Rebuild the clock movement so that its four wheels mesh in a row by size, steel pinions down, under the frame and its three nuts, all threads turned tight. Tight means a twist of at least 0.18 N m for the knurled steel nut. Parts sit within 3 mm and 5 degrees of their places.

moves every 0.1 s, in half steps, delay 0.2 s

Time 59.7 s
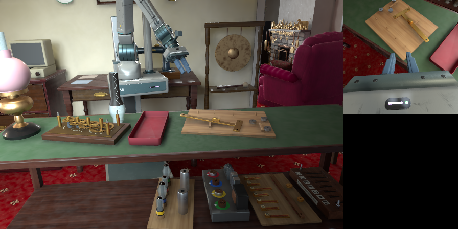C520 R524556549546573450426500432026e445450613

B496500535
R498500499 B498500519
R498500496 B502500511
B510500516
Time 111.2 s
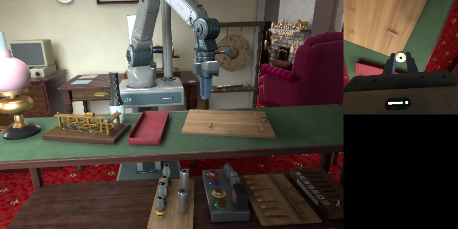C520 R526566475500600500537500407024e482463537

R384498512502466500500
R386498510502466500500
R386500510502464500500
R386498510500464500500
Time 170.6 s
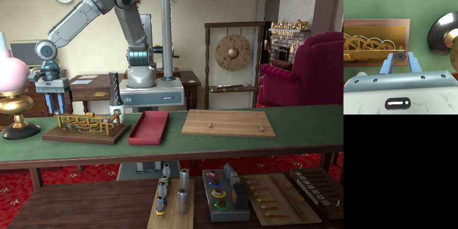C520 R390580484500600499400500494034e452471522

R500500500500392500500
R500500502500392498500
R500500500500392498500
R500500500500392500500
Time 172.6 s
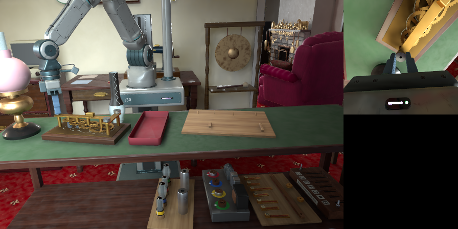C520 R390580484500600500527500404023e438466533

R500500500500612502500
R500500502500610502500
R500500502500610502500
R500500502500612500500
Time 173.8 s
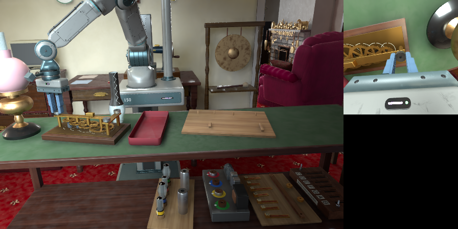C520 R390580484500600499412501548023e456475519

hold
hold
R502500502502496500511
R502500502502488500500
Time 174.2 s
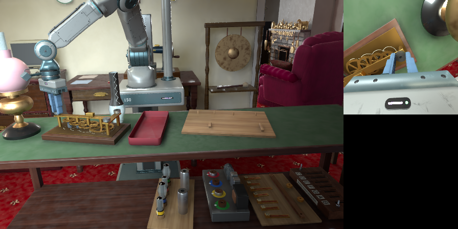C520 R390580484500600499419501559023e457476518

R502500502500454500500
R500500500500416500500
R498500502500394500500
R500500500500392500500
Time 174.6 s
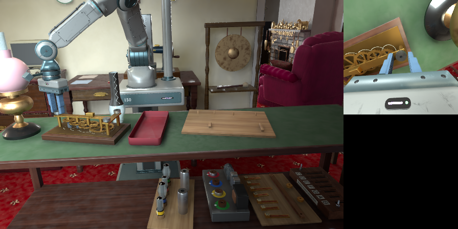C520 R391580484500600499405500532034e455474520

R500500500500392500500
R500498500500392498500
R500498500500392498500
R500500500500392500500
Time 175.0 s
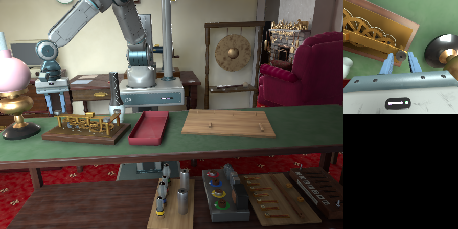C520 R390580484500600499409500458034e449470525

R500500500500392500500
R500500500500392500500
R500498500500392500500
R500500500500392500500
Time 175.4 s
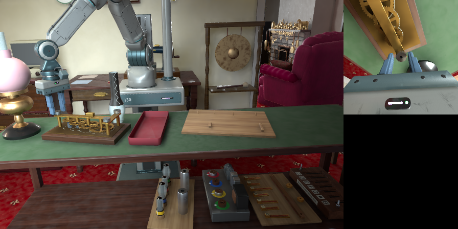C520 R390580484500600499463499407034e443467529

R500500500500392500500
R500500500500392500500
R502500500500392500500
R500500500502398500500
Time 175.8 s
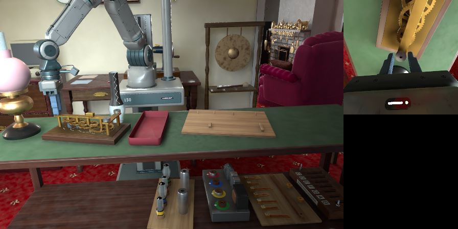C520 R390580484500600499537499407034e437465534

R500500500502426500500
R500500500500458498466
R502500500500482498500
R498500500500502500500
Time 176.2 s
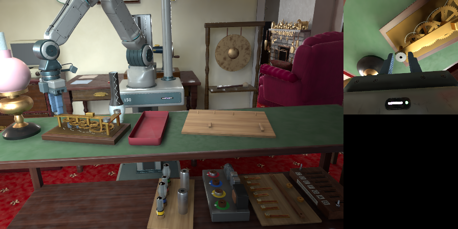C520 R391580484500600500580500440033e433465536

R500500500500542500500
R500500500500584502500
R500500500500608502500
R500500500500612500500
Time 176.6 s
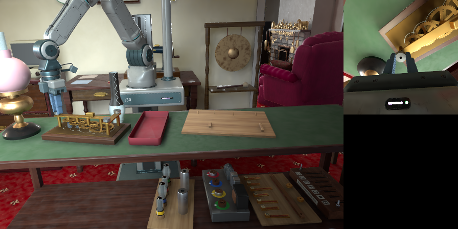C520 R391580484500600500562500421023e435465535

R498500500500612500500
R498500500500612500500
R498500502500612500500
R500500502500612502500
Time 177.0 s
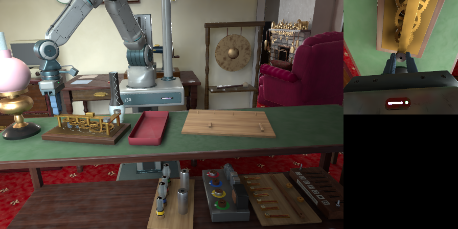C520 R391580484500600499488499401023e441466531

R500498502500612502500
R500498502500612502500
R499498504500612500500
R499498504500612500500
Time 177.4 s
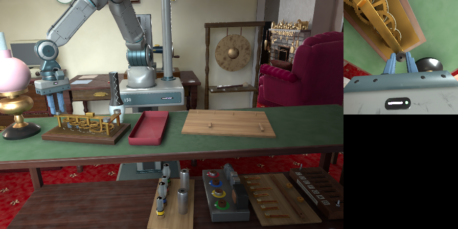C520 R391580483500600499421500438023e447469526

R499498504502612500500
R500498502502612500500
R502498502502612500500
R502498502500604500500
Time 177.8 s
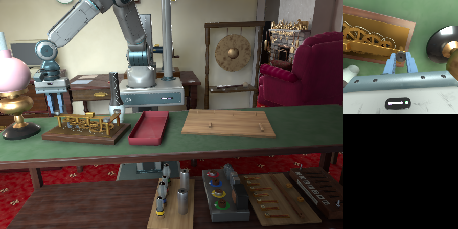C520 R390580484500600499401500512023e453472521

R502498502500568500500
R502498502502528500500
hold
hold
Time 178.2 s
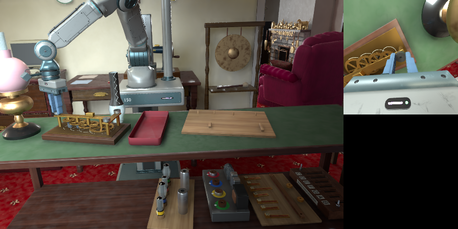C520 R390580484500600499419501558023e457476518

R502498502502496500511
R502498502502488500500
R502498502502454500500
R500500500500416500500
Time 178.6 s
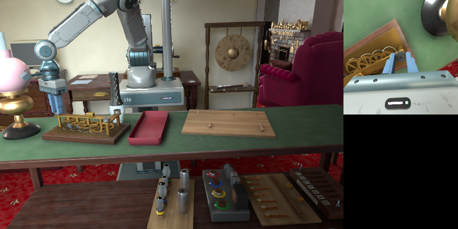C520 R390580484500600499417500556034e457475518

R500500500500396500500
R500500502500392500500
R500500500500392500500
R500500500500392498500
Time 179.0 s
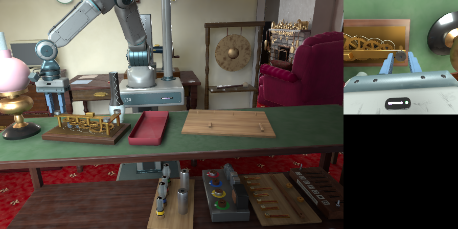C520 R391580484500600499400500495034e452471522

R500500500500392500500
R500500500500392500500
R500500500500392500500
R500500500500392500500
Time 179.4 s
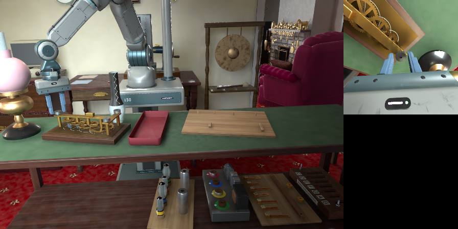C520 R391580484500600499431499427034e446468527

R500498500500392500500
R500498500500392500500
R500500500502392498500
R500500500502392498500
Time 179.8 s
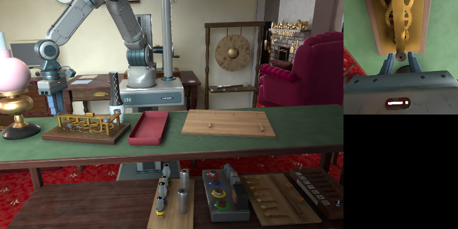C520 R390580484500600499500499400034e440466532

R500500500500392500500
R500500500498398500500
R500500500500426500500
R500500500500458500466
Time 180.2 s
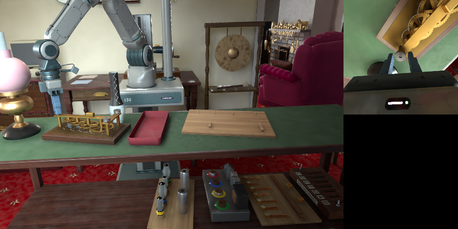C520 R390580484500600499568500427034e434465535

R502500500500482500500
R502500500500500500500
R502500500500538500500
R502500500500574500500
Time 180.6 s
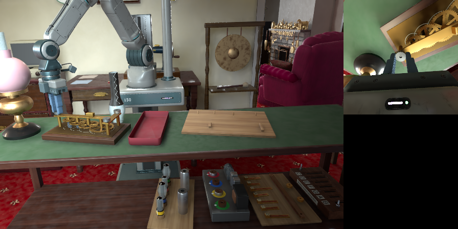C520 R390580484500600499581500441023e433465536

R502500500500594500500
R502500500500596500500
R502500500500598500500
R502500500500598500500
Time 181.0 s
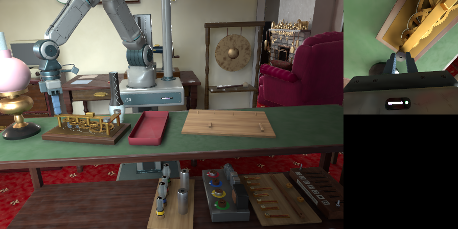C520 R390580484500600499536500407023e437465533

R502500500500598500500
R502500500500596500500
R502500500500596500500
R500500500500592500500
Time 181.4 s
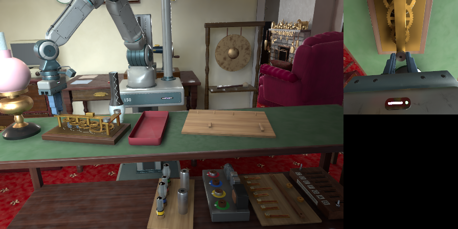C520 R390580484500600500469500405023e442467530

R500500500500568500500
R500500500500542500500
hold
hold
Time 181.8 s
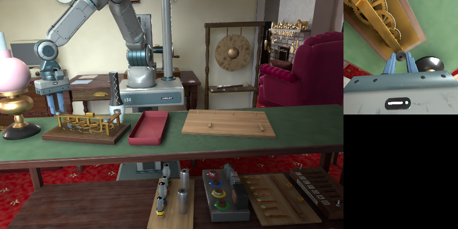C520 R390580484500600500430500429023e446468527

hold
R500500500500504500513
hold
hold
hold
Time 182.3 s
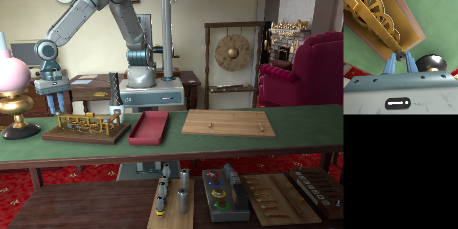C520 R390580484500600500428500431037e446468527

hold
hold
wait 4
R502470502
R503438505500500500524
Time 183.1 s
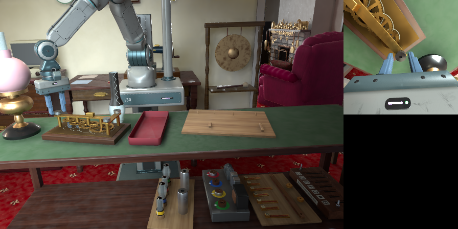C520 R390580484500600500427500432036e446469526

R515416521
R528416539
R535426553
R535438555
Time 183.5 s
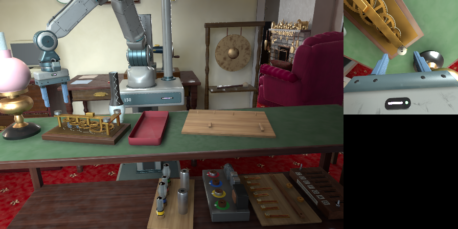C520 R392568486500600500427500432060e451461536

R526460539
R515478521
R507492507
hold
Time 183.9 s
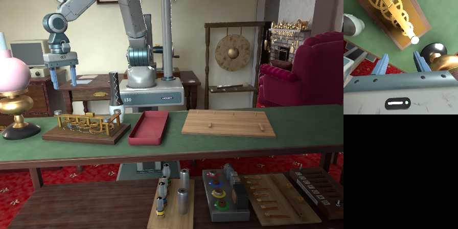C520 R398557496500600499427499432060e454454548

hold
hold
hold
hold
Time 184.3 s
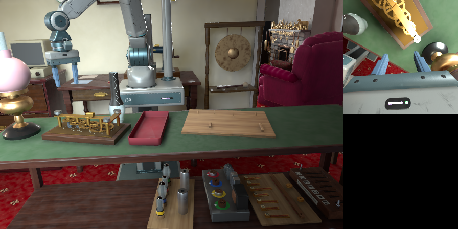C520 R399556496500600500427500432060e455454548

hold
hold
hold
hold
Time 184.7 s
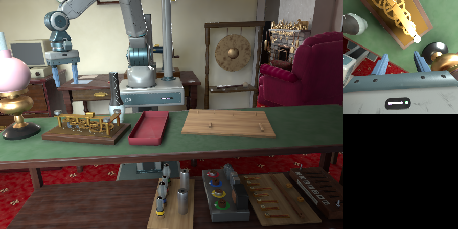C520 R399556496500600500427500432060e455454548

hold
hold
hold
hold
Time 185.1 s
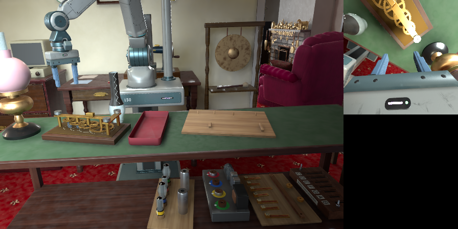C520 R399556496500600500427500432060e455454548

done
